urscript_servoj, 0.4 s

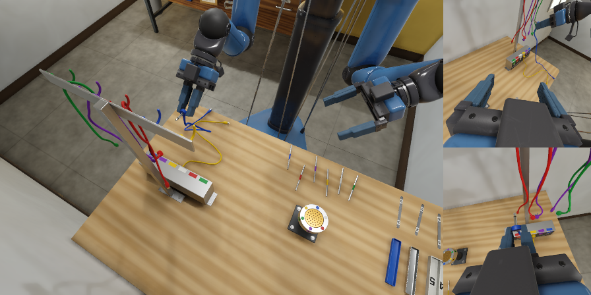R joints -15 13 121 -7 -84 6, 613 -104 372, 78 8 -62, 10 -99 0, 18. L joints 36 2 136 66 -109 -45, 439 237 395, 55 -66 -50, -77 -64 0, 94. Torso joints 753. Base. Camera 858 198 831, -39 -30 -87, -57 82 -3
servoj([-0.2565, 0.2355, 2.1179, -0.1244, -1.4637, 0.1091]) # right
rq_move(205) # right
servoj([0.6232, 0.0345, 2.3710, 1.1529, -1.9072, -0.7860]) # left
rq_move(0) # left
set_torso([0.753])
set_base([0.000, 0.000, 0.0000])

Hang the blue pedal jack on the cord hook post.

servoj([-0.3665, 0.4317, 2.1365, -0.2146, -1.6496, 0.1454]) # right
rq_move(254) # right
